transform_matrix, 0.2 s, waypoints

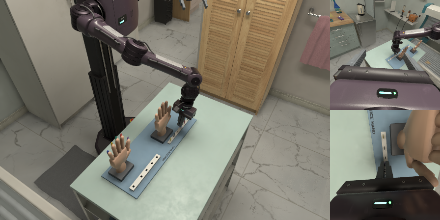R 563 -170 82, -11 -17 -98, -99 3 10, 2. L 416 219 518, 64 -65 -41, -69 -72 5, 110. Base. Camera 968 -987 1107, -36 60 -71, 86 52 0
right matrix: -0.014 -0.994 -0.109 0.563 -0.985 0.033 -0.172 -0.170 0.174 0.105 -0.979 0.082; gripper: 0.002
left matrix: 0.327 -0.691 0.645 0.416 -0.251 -0.722 -0.645 0.219 0.911 0.049 -0.409 0.518; gripper: 0.110
base: 0.000 0.000 0.000

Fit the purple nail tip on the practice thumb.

right matrix: 0.017 -0.994 -0.104 0.563 -0.985 0.002 -0.175 -0.169 0.174 0.105 -0.979 0.085; gripper: 0.000
left matrix: 0.327 -0.691 0.645 0.416 -0.253 -0.721 -0.645 0.218 0.911 0.048 -0.411 0.518
